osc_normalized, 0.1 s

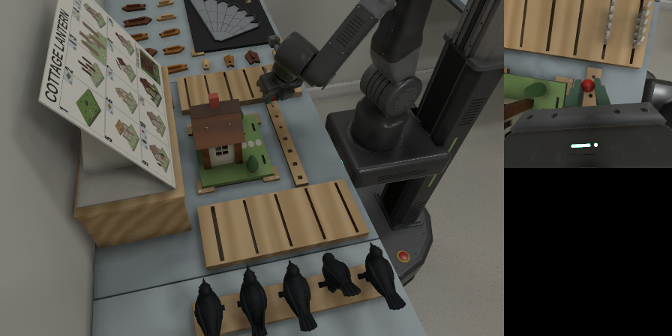R 362 -75 62, 11 -43 -90, -97 -25 0, 23. Base. Camera 569 724 763, -11 -62 -77, -98 20 -2

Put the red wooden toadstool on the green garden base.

[0.029, 0.072, 0.000, -0.003, 0.001, 0.227, 1.00, 0.000, 0.000, 0.000]
